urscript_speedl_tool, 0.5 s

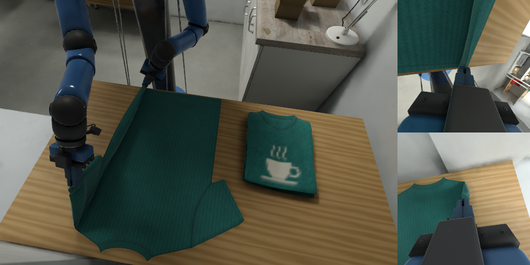R -343 605 183, -17 82 -54, -98 -7 20, 5. L -221 718 682, -50 86 8, -85 -50 13, 4. Base. Camera 787, 3 86 51, 100 -3 0

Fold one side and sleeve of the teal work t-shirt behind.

speedl(in_tool([-0.001, -0.097, -0.004, 0.10, 0.01, -0.19]), a=5) # right
rq_move(236) # right
speedl(in_tool([0.001, -0.064, 0.001, -0.28, 0.01, 0.01]), a=5) # left
rq_move(255) # left
set_base([0.000, 0.000, 0.000])
